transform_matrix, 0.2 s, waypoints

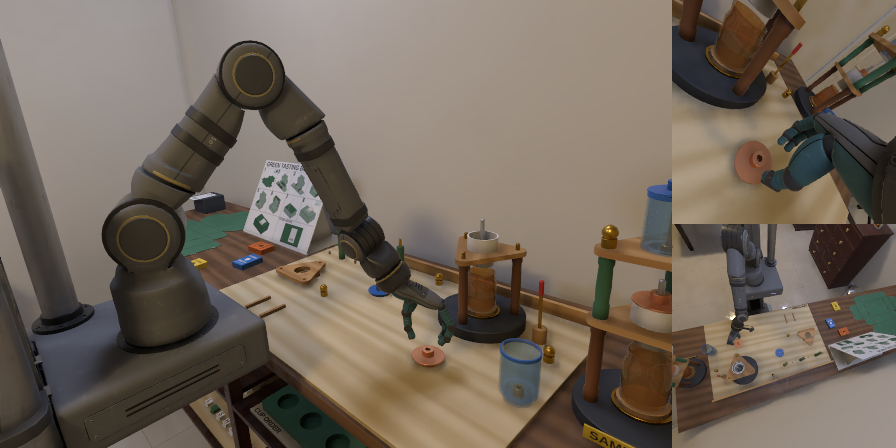R 431 -206 67, 0 0 -100, 52 -85 0, 40, tips 13 13 104, 18 65 105, 3 66 105. Base. Camera -94 -618 492, 60 74 -30, 76 -65 -8
matrix: 0.853 0.522 0.003 0.431 0.522 -0.853 0.000 -0.206 0.003 0.001 -1.000 0.067; gripper: 0.040; thumb: 0.013 0.013 0.104; index: 0.018 0.065 0.105; middle: 0.003 0.066 0.105
base: 0.000 0.000 0.000

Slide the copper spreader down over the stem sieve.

matrix: 0.850 0.526 0.003 0.437 0.526 -0.850 -0.001 -0.202 0.002 0.003 -1.000 0.046; gripper: 0.032; thumb: 0.013 0.017 0.105; index: 0.018 0.060 0.105; middle: 0.003 0.061 0.105
base: 0.000 0.001 0.001
